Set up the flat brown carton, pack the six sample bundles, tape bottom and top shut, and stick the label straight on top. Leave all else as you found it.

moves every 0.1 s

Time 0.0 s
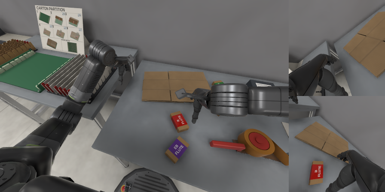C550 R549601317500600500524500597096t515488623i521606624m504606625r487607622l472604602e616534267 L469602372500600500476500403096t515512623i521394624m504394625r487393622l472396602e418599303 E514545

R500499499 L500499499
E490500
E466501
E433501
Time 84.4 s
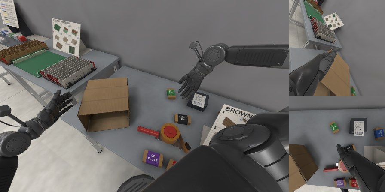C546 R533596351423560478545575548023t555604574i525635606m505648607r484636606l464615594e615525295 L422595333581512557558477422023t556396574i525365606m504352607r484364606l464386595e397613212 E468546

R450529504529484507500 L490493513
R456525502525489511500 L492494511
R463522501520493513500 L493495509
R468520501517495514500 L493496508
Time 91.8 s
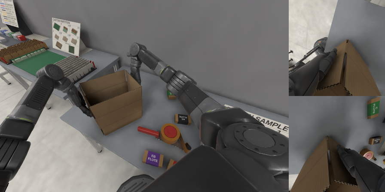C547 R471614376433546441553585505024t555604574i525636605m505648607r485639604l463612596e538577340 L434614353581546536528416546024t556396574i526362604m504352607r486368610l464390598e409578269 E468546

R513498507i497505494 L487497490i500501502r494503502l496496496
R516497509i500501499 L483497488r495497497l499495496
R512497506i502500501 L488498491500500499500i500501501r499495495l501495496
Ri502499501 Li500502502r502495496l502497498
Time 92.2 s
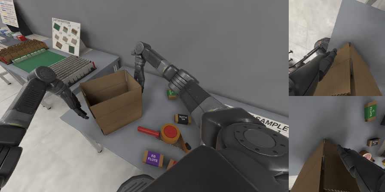C547 R476613380432545442552585505024t555604574i524638604m505648607r484637606l463610598e540576341 L429614350581545537527415546024t556396574i526363604m504352607r481367608l462386595e405579265 E468546

R501499499i501497502 L499498498l502500500
Ll501501501
hold
Lr501500500
R499498497
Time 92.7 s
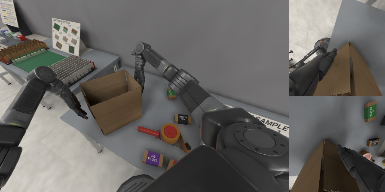C547 R476614380432545442552585505023t555604574i525635606m505648607r484637606l463610598e540576341 L429613349581545536527415546023t556396574i525365606m504352607r483364606l464385594e405579265 E468546

L500499497
R499498497
hold
hold
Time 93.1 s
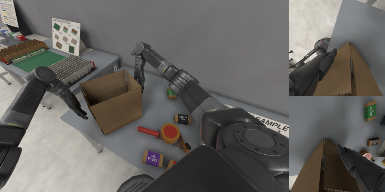C547 R476613379432545442552585505023t555604574i525635606m505648607r484637606l463610598e540576341 L429614349581545536527415546023t556396574i525365606m504352607r484364606l464385594e404580265 E468546

hold
L497494481508512502500e481502484
L495490465516524505500e467506469
L493489460519530506500
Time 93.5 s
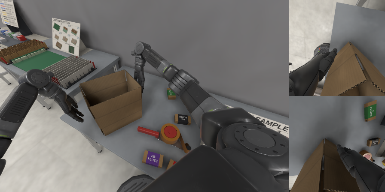C547 R476614379432545442552585505023t555604574i525635606m505648607r484637606l463610598e540576341 L427611340586545525539412526023t556396574i525365606m504352607r484364606l464385594e397581258 E468546

L496490467518531506500
L497491472517531507500
L498491474516531508500
L498491474515531508500
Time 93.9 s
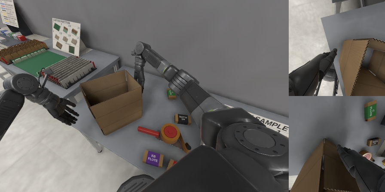C547 R476614379432545442552585505023t555604574i525635606m505648607r484637606l463610598e540576341 L426608327585552497551416483023t556396574i525365606m504352607r484364606l464385594e389583249 E468546

L498490473515531509500
L498490472514532509500
L498489472513532510500
L499489472512532510500
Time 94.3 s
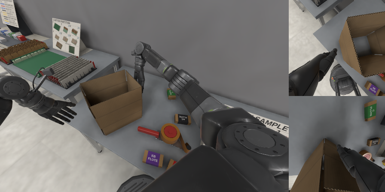C547 R476613379432545442552585505023t555604574i525635606m505648607r484637606l463610598e540576341 L425605315569567473545431444023t556396574i525365606m504352607r484364606l464385594e384581242 E468546

L500490472512532510500
L500490472511533511500
L500490472509532512500
L500490471508532512500e490488489
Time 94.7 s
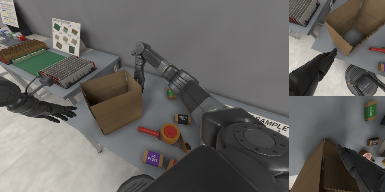C547 R476614379432545442552585505023t555604574i525635606m505648607r484637606l463610598e540576341 L424601303539582458522447418023t556396574i525365606m504352607r484364606l464385594e380578236 E468546

L501491471508533512500
L501491471507533513500e490483489
L501491469506532513500e489479487
L499488462504526511500e488482480
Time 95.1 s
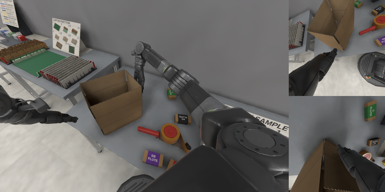C547 R476613380432545442552585505023t555604574i525635606m505648607r484637606l463610598e540576341 L423599292506590456493457410023t556396574i525365606m504352607r484364606l464385594e376571231 E468546

L498488457502520508500
L498492470501511504500
hold
L500499499500500500500
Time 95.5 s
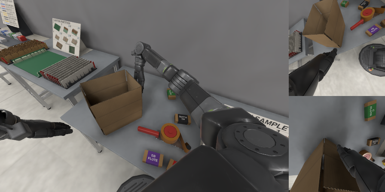C546 R476613380432545442552585505023t555604574i525635606m505648607r484637606l463610598e540576342 L421596281490591459479458412023t556396574i525365606m504352607r484364606l464385594e373568224 E468546

hold
hold
hold
hold
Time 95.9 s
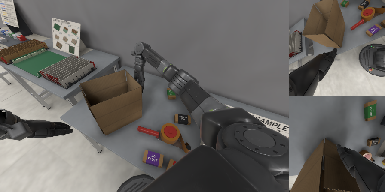C547 R476613380432545442553585505023t555604574i525635606m505648607r484637606l463610598e540576341 L422596281490591459480458412023t556396574i525365606m504352607r484364606l464385594e373568224 E468546

hold
L501499499
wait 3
B500502497
B501507490
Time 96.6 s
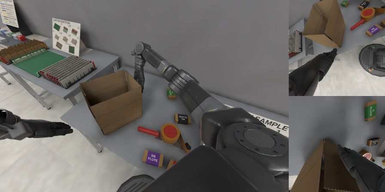C547 R476613380432545442552585505023t555604574i525635606m505648607r484637606l463610598e540576341 L422596281490591459480458412023t556396574i525365606m504352607r484364606l464385594e372568224 E468546

B503516478
B506525466
B508532456
B510539446
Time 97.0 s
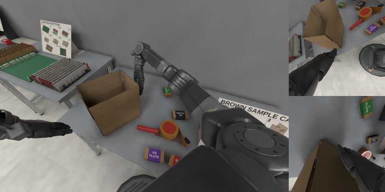C547 R475613379432545442552585505023t555604574i525635606m505648607r484637606l463610598e539576341 L421596281490591459480458412023t556396574i525365606m504352607r484364606l464385594e371568223 E468546

B511544438
B512549430
B514553425
B515555423
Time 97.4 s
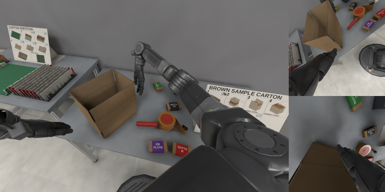C546 R476613380432545442552585505023t555604574i525635606m505648607r484637606l463610598e540576342 L421596281490591459480458412023t556396574i525365606m504352607r484364606l464385594e372568224 E468546

B515557420
B515556421
B515555423
L501499500 B514552427
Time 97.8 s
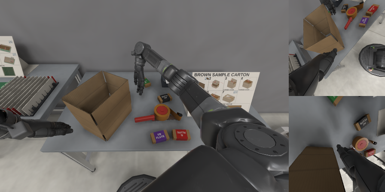C546 R476613380432545442553585505023t555604574i525635606m505648607r484637606l463610598e540576340 L422596281491591459480458412023t556396574i525365606m504352607r484364606l464385594e370568227 E468546

B512548432
B510542440
B509537448
B507530458
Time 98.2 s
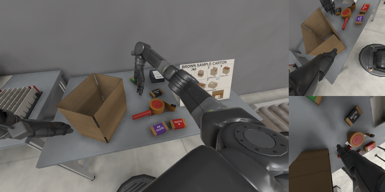C546 R476613380432545442553585505023t555604574i525635606m505648607r484637606l463610598e541576342 L422596281491591459480458412023t556396574i525365606m504352607r484364606l464385594e373568225 E468546

B505522468
B503514480
hold
hold
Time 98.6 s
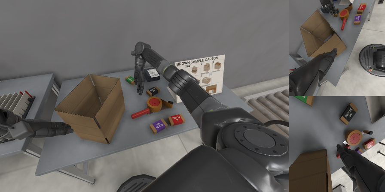C546 R477613380432545442553585505023t555604574i525635606m505648607r484637606l463610598e542576342 L422596281491591459480458412023t556396574i525365606m504352607r484364606l464385594e374568225 E468546

hold
Lt504508505i498510508r499496497l502506505 B500500499
Lt502508505
Lt517515507
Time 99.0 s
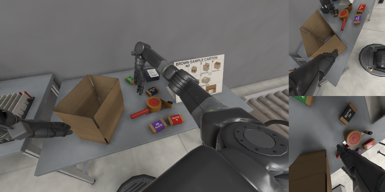C547 R476613380432545442552585505023t555604574i525635606m505648607r484637606l463610598e540576341 L422596281490591459480458412024t558402578i524372612m504352607r483361604l465389598e372568224 E468546

Lt532527506
Lt531528505
Lt525533504
Lt515535505
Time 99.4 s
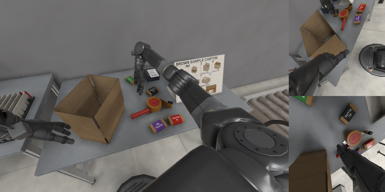C547 R476613380432545442552585505023t555604574i525635606m505648607r484637606l463610598e540576341 L422596281490591459480458412053t590431585i524375614m504352607r483360603l466391599e373568224 E468546

Lt510533505
Lt504535506
Lt500538504
Lt498540500
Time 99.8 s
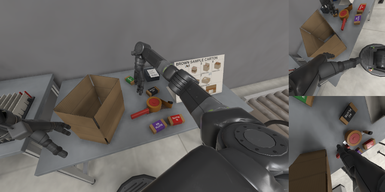C547 R476613380432545442553585505023t555604574i525635606m505648607r484637606l463610598e540576341 L422596281490591459480458412095t600474592i524375614m504352607r483360603l466391599e373568224 E468546

Lt497540495
R498496499501498501500 Lt495537491
R484484498505490508500 L501499499t495526493
R469470496509481515500 L502499500t493515499
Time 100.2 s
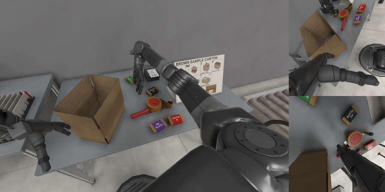C547 R475612380433545440551586507023t555604574i525635606m505648607r484637606l463610598e538575341 L422596281490591459480458412096t596516587i524375614m504352607r483360603l466391599e373568224 E468546

R463463494512476518500 Lt491507505
R463462492513475518500 L501499499t488505509
R465463490513475518500 L502499499500501500500t486505509
R467463489513476518500 L503499499t485505509
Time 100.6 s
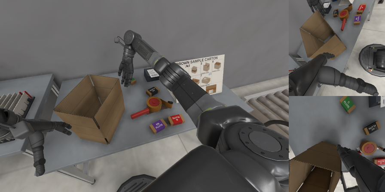C547 R459596376448540425515591538023t555604574i525635606m505648607r484637606l463610598e529568342 L423596281490591459479458412096t582526595i524375614m504352607r483360603l466391599e373568225 E468546

R468462488514476517500 L503499500t484505508
R472465487513477515500 L503499500t482504509
R482478491508485510500 Lt483503507
R494492496503495504500 Lt483504505
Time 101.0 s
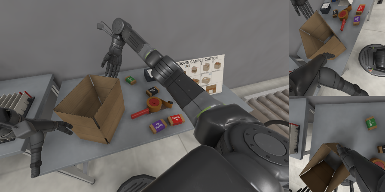C547 R448583371464544418482583552023t555604574i525635606m505648607r484637606l463610598e521561341 L424596281490591459479458412096t561527608i524375614m504352607r483360603l466391599e373568226 E468546

Lt481505503
Lt480502504
Lt480501504
Lt477499504
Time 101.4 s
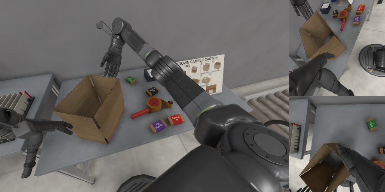C547 R447583371464544418482583553023t555604574i525635606m505648607r484637606l463610598e521562341 L423595281490591459479458412096t538532612i524375614m504352607r483360603l466391599e373568226 E468546

R497498493 L500498506t480499502e500496504
R492496483 L500497519e502488514
R489497474 L502497531e506489524
R490500466 L506499537t498501499e511495531
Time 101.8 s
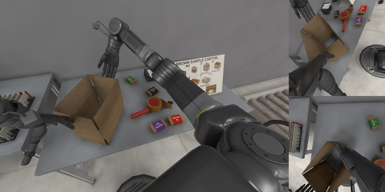C547 R445582365464544418482583553023t555604574i525635606m505648607r484637606l463610598e522565341 L424595289490591459479457412096t518531614i524375614m504353608r483360603l466391599e375565231 E468546

R491505463 L509505537
R492513463i500497504r499498501e510523497 L510514535m499495496
R493522467i500495505m499497503r498494504 L509523530m498491492
R494529473i500499502m498494506r497491507 L506530524m496487488
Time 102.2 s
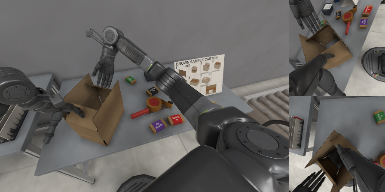C547 R441586353463546419482582554024t555604574i525635606m505651604r485639603l463610598e527575340 L426599302490590459479457412096t517531614i524375614m505359613r483360603l466391599e380567243 E468546

R495532481i500501499m497491509r497488509 L504532516m496487487
R497534489m497489511r499493506 L502533508m497488486
R500517499m496487511r501502499 L500515498m500494493
R503487510i500501499m496494504r502507495 L497487486i500499499m503502502
